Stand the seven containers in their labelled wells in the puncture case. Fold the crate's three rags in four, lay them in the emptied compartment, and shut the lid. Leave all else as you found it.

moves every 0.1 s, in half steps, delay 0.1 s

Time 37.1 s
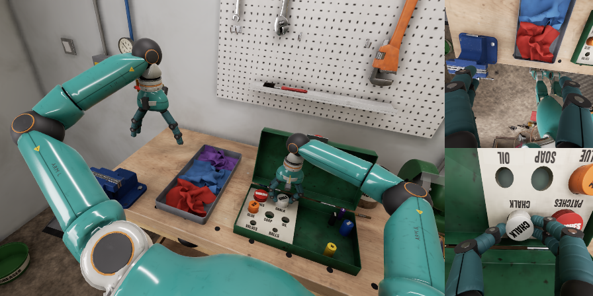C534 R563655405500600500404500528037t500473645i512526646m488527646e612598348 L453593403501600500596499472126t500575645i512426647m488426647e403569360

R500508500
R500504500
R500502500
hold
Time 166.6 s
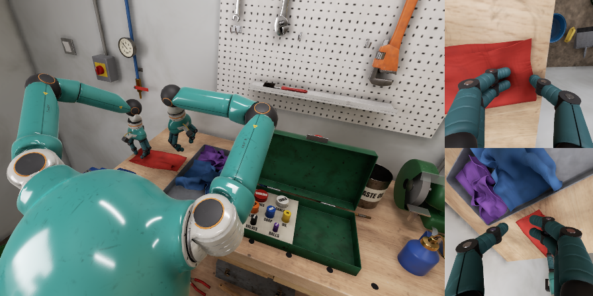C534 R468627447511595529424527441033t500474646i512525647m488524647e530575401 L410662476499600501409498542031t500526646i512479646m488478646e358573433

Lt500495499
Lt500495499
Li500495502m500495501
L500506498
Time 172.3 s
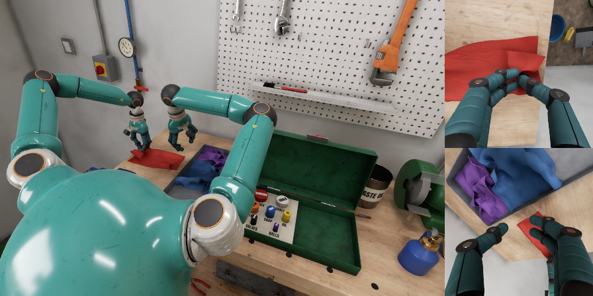C534 R468628448511596527422525443033t500474646i512525647m488524647e530575401 L413654476498600501410498543000t500507643i512493645m488493645e359569432

R494508518496522506500 L492512500
R494510520494524508500 L490516500
R494510522492526510500 L490516502
R492510524492528510500 L490516502
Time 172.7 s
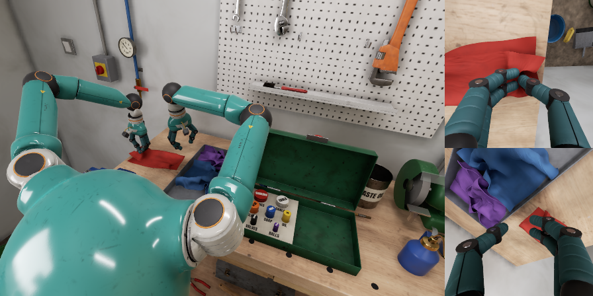C534 R466629452510597522412518456033t500474646i512525647m488524647e527577403 L411657476498600501409498542000t500507643i512493645m488493645e358570432

R492510524494530510500 L490516502
R492512524494528510500 L490516500
R490512522494526508500 L492512500
R488512518494526506500 L494510500
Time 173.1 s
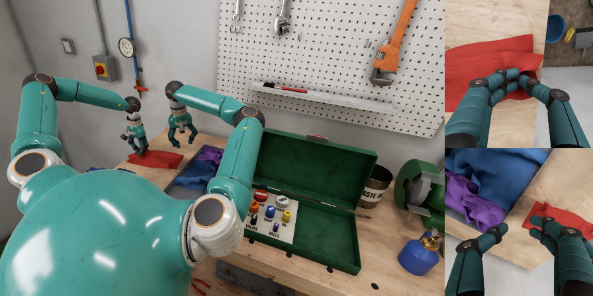C534 R465632457506599514403510476033t500474646i512525647m488524647e523580405 L408660476498600501409498542000t500507643i512493645m488493645e357572432

R486514516494522506500 Lt500489494i500509496m500508496
R482516516496518504500 Lt500500499i500499500m500499500
R482516514496518504500 Lt500508502i500493502m500493502
R482516514496520504500 Lt500509503i500492502m500492502
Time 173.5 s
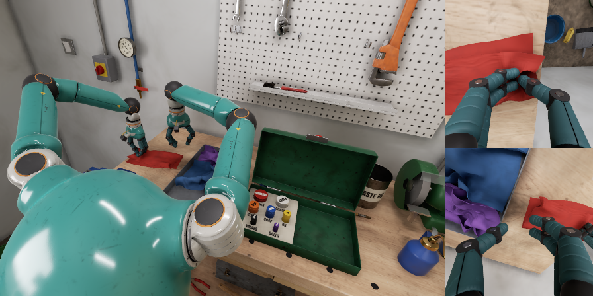C534 R461635461504599509400505492033t500474646i512525647m488524647e517583408 L408661476498600501409498542000t500508643i512492645m488492645e357573432

R482518514496518504500e472504506 Lt500511502i500490501m500490501
R482518512496518504500e472506506 Lt500505500i500495500m500495500
R482518512496518502500 L500494500t500506500i500494500m500494500
R484522512496518502500 L498484500
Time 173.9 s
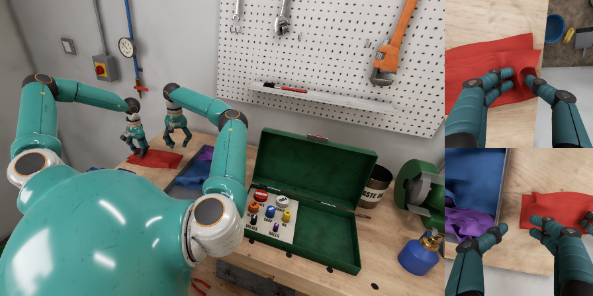C534 R457639463502600505400502506033t500474646i512525647m488524647e511585409 L408661476498600501409498542018t500518645i512483646m488483646e357572432

R486526512496518502500 L496468502t500504500m500496500
R486526512498518502500 L496454502t500503500i500497500m500497500
R486528510498518502500 L498448502
R488528510496516502500 L498450502i500498500m500498500
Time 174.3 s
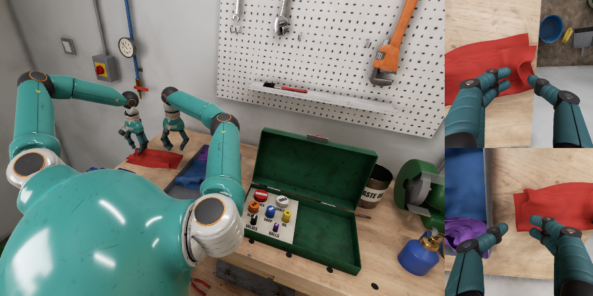C534 R454644466502600502402501520033t500474646i512525647m488524647e505589410 L407653476498600501410498543027t500523645i512479647m488479647e355570430

R492524508496514502500 L496460502t500501500
R492520506498512502500 L496468502
R496512506500508502500 L498478502
R496508504500504500500 L500486500
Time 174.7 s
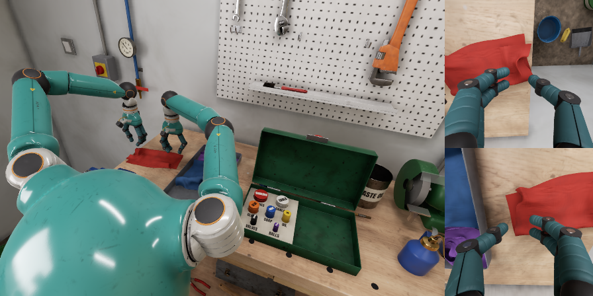C534 R452649468500600500405500530033t500474646i512525647m488524647e501593411 L407644477498600501410498543029t500524646i512477647m488477647e354568428

L500494500
hold
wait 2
R500502500t500501500i500499500
R500506500500500502500
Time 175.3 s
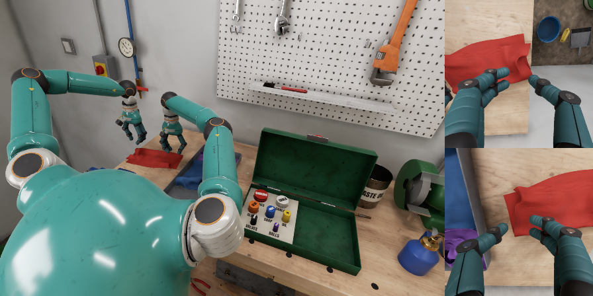C534 R451650468500600500405500531033t500474646i512525647m488524647e500593411 L407643477498600501410498543030t500524646i512477647m488477647e354567428

R498514500
R496518500502498504500
R494524500502498504500
R494528500502500506500
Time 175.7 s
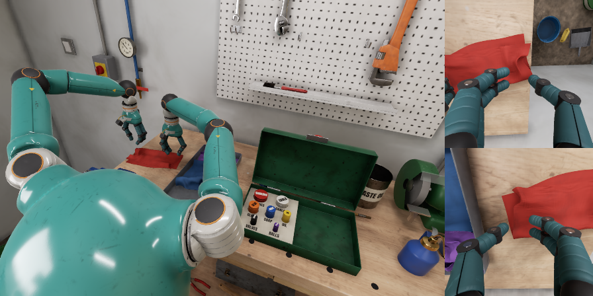C534 R451653468499600500405499530032t500475646i512524647m488524647e501595411 L407643477498600501410498543030t500524646i512477647m488477647e354567428

R494526500
R496520500502498504500
R496514500
R498508500
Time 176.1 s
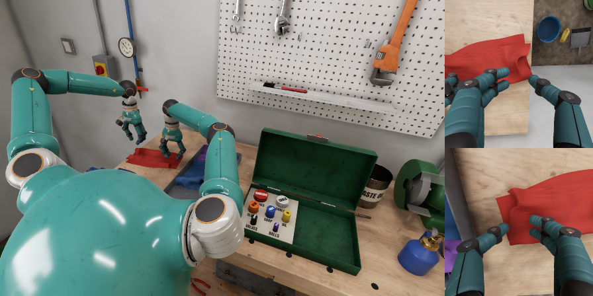C534 R450658468495600502405495530032t500475646i512524647m488524647e503598412 L407643477498600501410498543030t500524646i512477647m488477647e354567428

R498504500500500502500
hold
hold
hold
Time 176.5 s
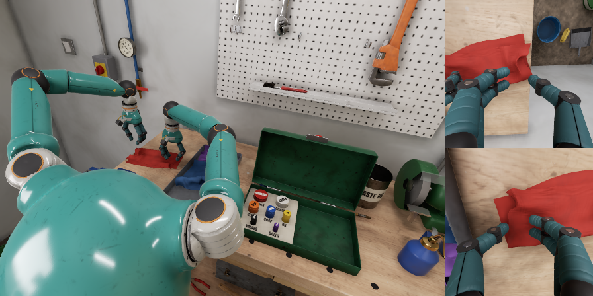C534 R449659468494600502405494529032t500475646i512524647m488524647e503599412 L407643477498600501410498543030t500524646i512477647m488477647e354567428

R500502500
R500504500
R500506500
R500506500
R500508500
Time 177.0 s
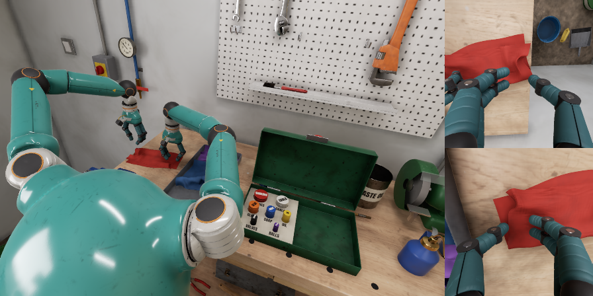C534 R449660468494600502405494529032t500475646i512524647m488524647e503600412 L407643477498600501410498543030t500524646i512477647m488477647e354567428

R500508500
R500508500e500496500
R500508500 Le504494498
R500506500
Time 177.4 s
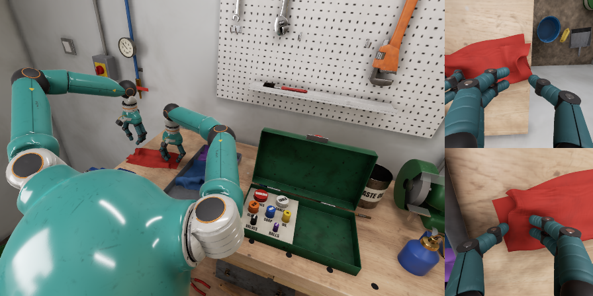C534 R449662468494600502405494529032t500475646i512524647m488524647e503600412 L407643477498600501410498543030t500524646i512477647m488477647e354567428

R500506500
R500506500
R500500500
Rt500499500
hold
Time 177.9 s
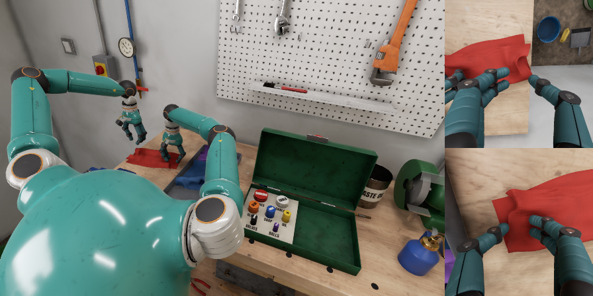C534 R449662468494600502405494529032t500475646i512524647m488524647e503600412 L407643477498600501410498543030t500524646i512477647m488477647e354566428

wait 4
R500502500
R500504500
R500508500
hold
hold
R498508500i500499500m500499500
Rt500503499i500496499m500496499
Rt500511496i500491497m500490497
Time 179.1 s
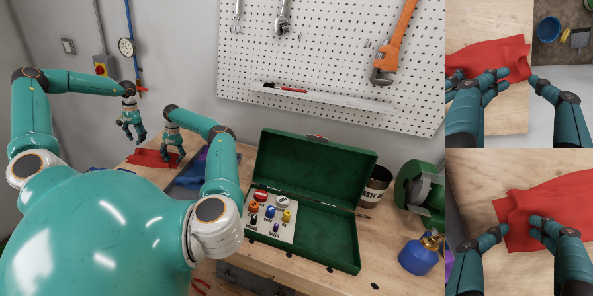C534 R449663468494600502405494529032t500475645i512524647m488524647e503600412 L407643477498600501410498543030t500524646i512477647m488477647e354566428

R496506502t500519493i500486495m500485495
R494504502t500518493i500486495m500486495
R494502502t500513496i500489497m500489497
R496504500i500492499m500493499
